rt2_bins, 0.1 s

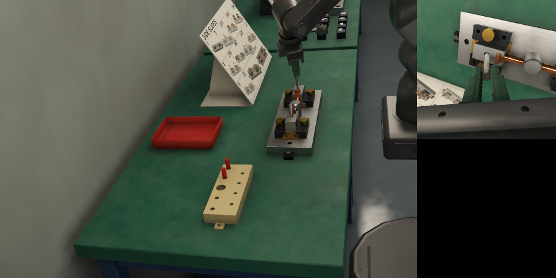R 427 -38 158, 0 -32 -95, -25 92 -31, 12. Base. Camera 226 1449 830, 29 -81 -51, -96 -24 -15

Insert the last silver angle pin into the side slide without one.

0 128 127 127 128 129 127 255 128 128 128
